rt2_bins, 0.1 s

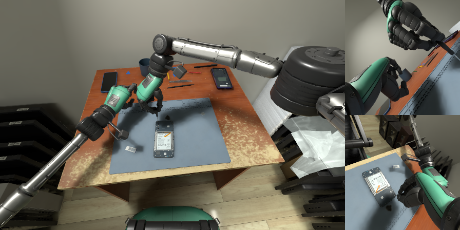R 481 62 848, -2 -20 -98, -48 86 -16, 0, tips 16 37 124, 21 50 122, 4 48 119, -9 33 67, -19 34 62. L 578 161 825, 73 -24 -63, -54 37 -76, 10, tips 17 -29 107, 18 -65 108, 7 -44 74, -10 -41 65, -21 -40 59. Base. Head 0 44. Camera 148 0 1258, 60 0 -80, 0 -100 0

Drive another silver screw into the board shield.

0 128 128 128 129 128 165 255 128 128 128 128 128 128 128 128 128 128 128 128 128 128 128 128 128 128 128 128 128 228 128 128 128 128 128 128 128 128 128 128 128 128 128 128 128 128 128 128 128 128
